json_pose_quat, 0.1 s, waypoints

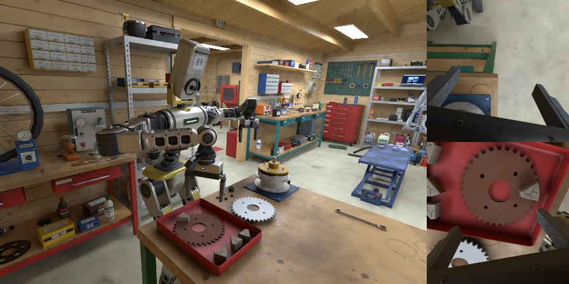R 416 -291 127, 0 0 -100, -96 -28 0, 110. L 280 318 184, 0 -1 -100, 38 93 -1, 107. Base. Camera 826 -851 500, -54 80 -26, 82 57 3
{"right": {"position": [0.416, -0.291, 0.127], "rotation": [0.003, 0.799, -0.601, 0.000], "gripper": 0.110}, "left": {"position": [0.280, 0.318, 0.184], "rotation": [0.002, -0.191, -0.981, 0.003], "gripper": 0.107}, "base": [0.000, 0.000, 0.000]}

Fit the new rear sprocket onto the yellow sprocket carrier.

{"right": {"position": [0.452, -0.261, 0.110], "rotation": [-0.001, 0.782, -0.623, 0.003]}, "left": {"position": [0.307, 0.269, 0.181], "rotation": [-0.001, -0.068, -0.998, 0.003], "gripper": 0.110}}
